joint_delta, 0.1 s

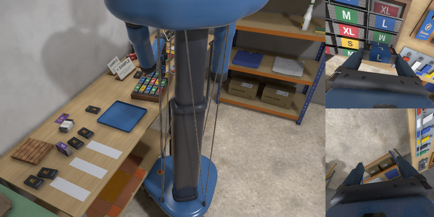R joints 20 -6 136 0 -111 33, 396 -331 251, 30 -11 -95, 78 60 18, 94. L joints -21 16 84 0 -100 -93, 507 50 115, 0 0 -100, 91 -41 0, 89. Torso joints 790. Base. Camera -1069 241 1040, 77 -9 -63, -14 -99 -3

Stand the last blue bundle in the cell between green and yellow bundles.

L500500482500518500490 B500500500
